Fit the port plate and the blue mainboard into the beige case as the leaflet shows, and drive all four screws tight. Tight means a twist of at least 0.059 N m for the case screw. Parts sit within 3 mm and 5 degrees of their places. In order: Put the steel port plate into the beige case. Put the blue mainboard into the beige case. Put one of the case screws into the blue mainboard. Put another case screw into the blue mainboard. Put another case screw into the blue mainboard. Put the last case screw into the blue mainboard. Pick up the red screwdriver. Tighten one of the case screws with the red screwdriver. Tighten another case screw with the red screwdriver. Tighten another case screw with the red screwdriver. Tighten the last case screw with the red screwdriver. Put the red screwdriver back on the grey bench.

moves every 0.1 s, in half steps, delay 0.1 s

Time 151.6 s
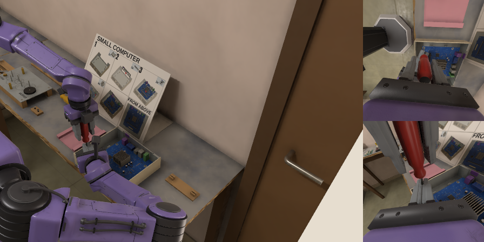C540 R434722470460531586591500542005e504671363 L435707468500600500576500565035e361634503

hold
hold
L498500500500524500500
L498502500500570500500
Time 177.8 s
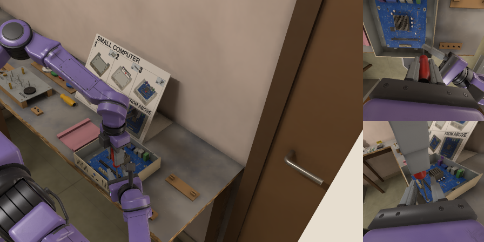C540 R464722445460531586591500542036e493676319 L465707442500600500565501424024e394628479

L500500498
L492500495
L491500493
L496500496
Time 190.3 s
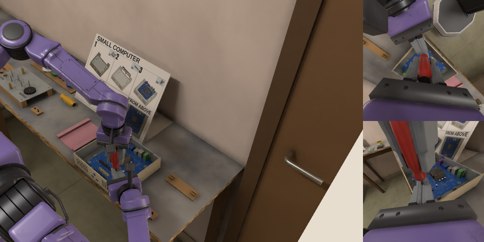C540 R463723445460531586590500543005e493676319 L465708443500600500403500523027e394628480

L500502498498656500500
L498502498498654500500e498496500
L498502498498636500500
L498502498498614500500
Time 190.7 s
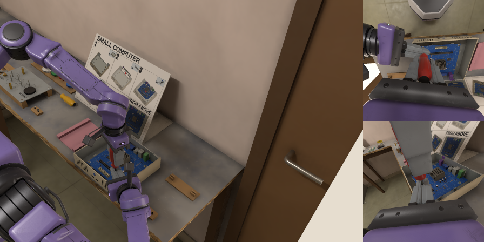C540 R463723445459531586590500543005e493676320 L465708443500600501459500591027e394628479

L498502498498574500500
hold
L498502498498516500500
hold
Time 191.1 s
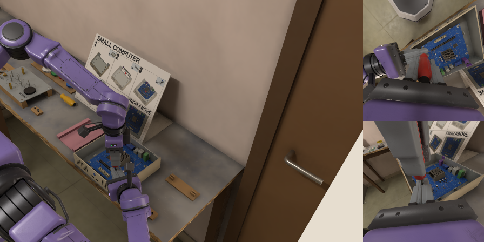C540 R463723445459531586590500543005e493676320 L465708443500600501490499599027e394628479

hold
hold
L498502498498500502514
L498502498498500502511
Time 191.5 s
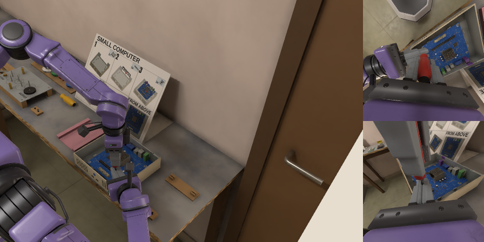C540 R463723445459531586590500543005e493676320 L465708443500600501492499600027e394628479

hold
hold
L500498500498492500500
L500498500500452500500
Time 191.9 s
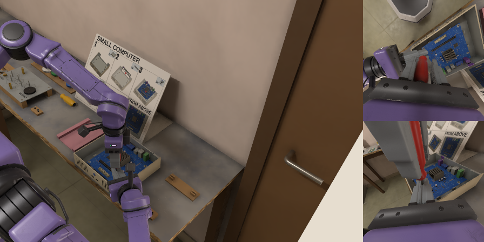C540 R464722445460531586591500542005e493676319 L465708442500600500492500600038e394628479

L500498500500408500500
L500498500500370500500
L500498500500352500500
L500498500500346500500
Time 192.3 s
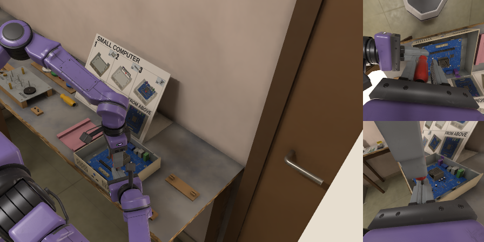C540 R464722445460531586591501542005e493676319 L465708442500600500439500580038e394628480

L500500500500344500500
L500500500500344500500e500496498
L500500500500344500500
L500500500500344500500
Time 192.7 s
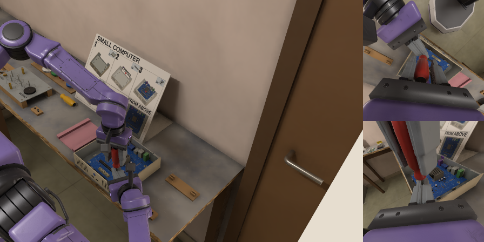C540 R464722445460531586591500542005e493676319 L465708442500600500402500519038e393628480

L500500500500344500500
L500500500500344500500
L500500500500344502500
L500500500500344502500
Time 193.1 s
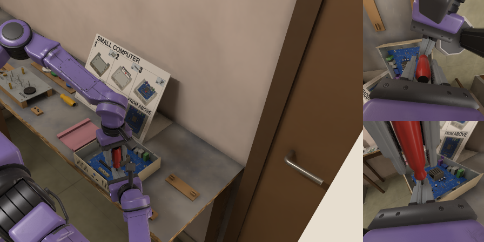C540 R464722445460531586591500542005e493676319 L465708442501600500420500440038e393628480

L500500500500344502500
L500500500502344500500e500494496
L500500502502344500500
L500500502502344500500
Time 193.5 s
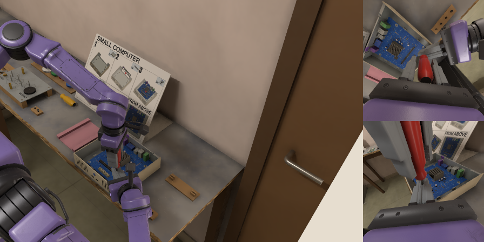C540 R464722445460531586591501542005e493676319 L465708442500600500491500400038e394628480

L500500500500344500500
L500500500500344500500
L500500500500344500500
L500500500500344500500
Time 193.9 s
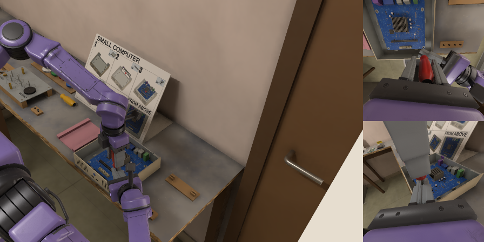C540 R464722445460531586591501542005e493676319 L465708442500600500575500434038e394628480

L500500500500344502500e502496496
L500500500500344502500
L500500500500344502500
L500500500500344500500
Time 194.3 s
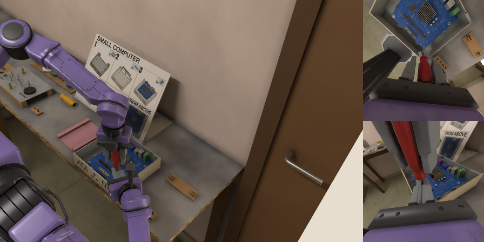C540 R464722445460531586591500542005e493676319 L465708442500600500600500501038e394628479

L500500500502346500500
L500500500500358500500
L500500500500378502500
L500500500500418500500
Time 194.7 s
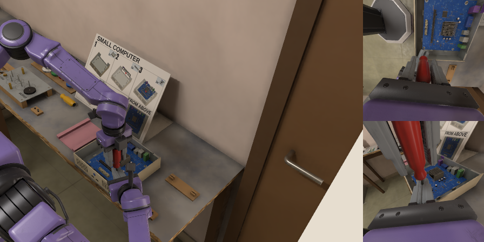C540 R464722445460531586591500542005e493676319 L465708442500600500569500572038e394628479

L500500500500454500474
L500500500500482500500
hold
hold
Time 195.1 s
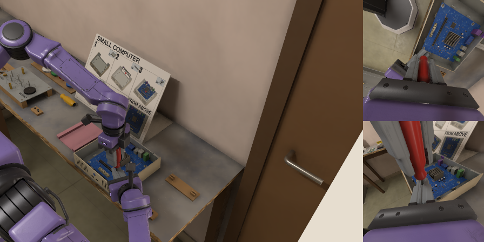C540 R464722445460531586591501542005e493676319 L465708442500600500546500589028e394628480

L500500500500508500500
L500500500500546500500
L500502500500592500500
L500502500500630500500
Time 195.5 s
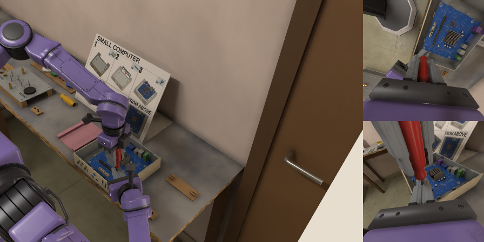C540 R464722445460531586591501542005e493676319 L465708442500600500561500579027e394628480

L500502500500648500500
L500502500500654500500
L500502500498654500500
L500502500498656498500
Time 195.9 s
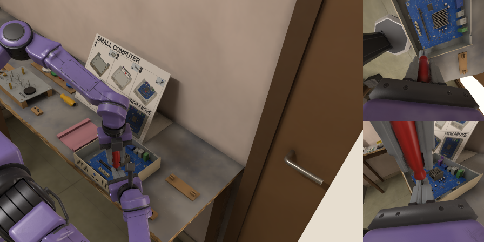C540 R464722445460531586591500542005e493676319 L465708443499600501598501521027e394628479

L500502500498656498500
L500502500498656498500e498496500
R500500500500500502497 L500502498498656498500
L500502498498656498500
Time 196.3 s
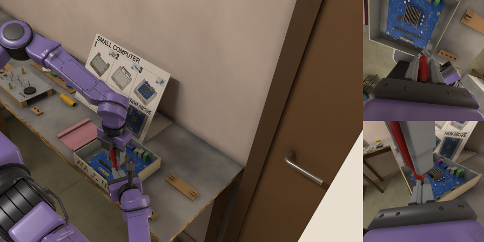C540 R464722445460531586591499542005e493676319 L465708443499600501575501434027e394628479

L500502498498658498500
R496498500500500504508 L498502498498658498500
R496498502 L498502498496658498500
L498502498496658500500
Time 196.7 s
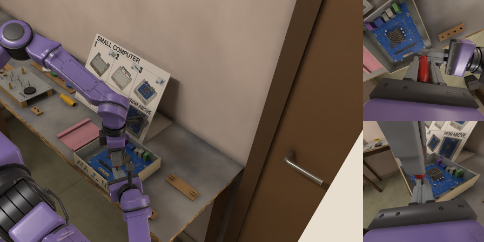C540 R464723445461532586591497542004e494675319 L465708443499600502512502401027e394628479

L498502498496656500500
L498502498496656500500
L496502498496656500500
R494498501 L498502498498658500500
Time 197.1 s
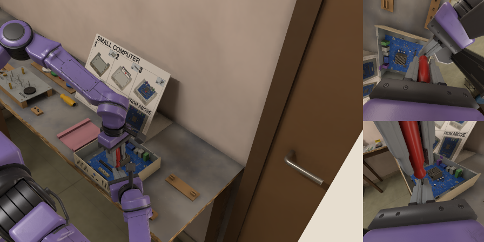C540 R464723445461532586591499542005e493675319 L465708443500600501434501425027e394628479

L498502498498658500500e498496500
L498502498498658500500
L498502498498656502500
L498502498498656502500
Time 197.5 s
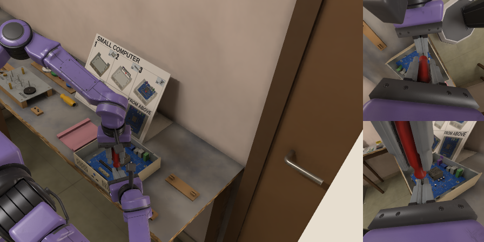C540 R464723445460531586591501542005e493676319 L465708443501600501400501499027e393628480

L498502498498656502500
L498502500500656502500
L498502500500650502500
L498502500500610502500
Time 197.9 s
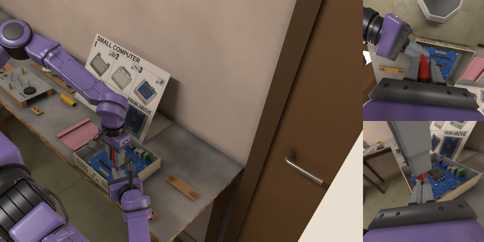C540 R464723445460531586591501542005e493676319 L465708442501600500432501573027e393628480

hold
hold
L498502502
L498502502502504502500
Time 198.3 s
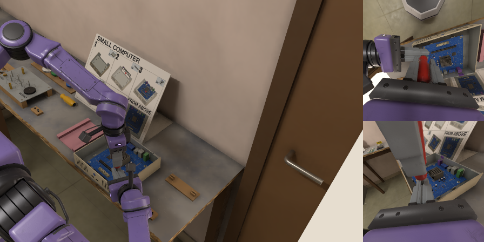C540 R464723445460531586591501542005e493676319 L465708442501600499464501593027e393628480

hold
hold
hold
L498502502502528502500
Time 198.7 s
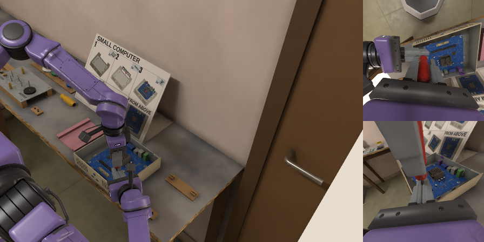C540 R464722445460531586591501542005e493676319 L465708442501600499465501594027e393628480

L498502502502552502500
L498502502502554502500
hold
hold
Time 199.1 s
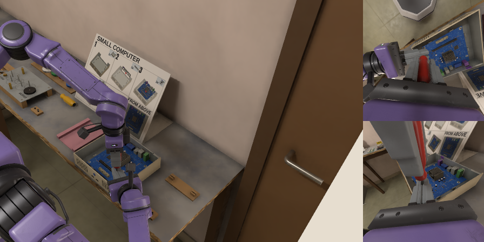C540 R464722445460531586591501542005e493676319 L465708442501600499488501599027e393629480

hold
hold
hold
L498502502502500502515
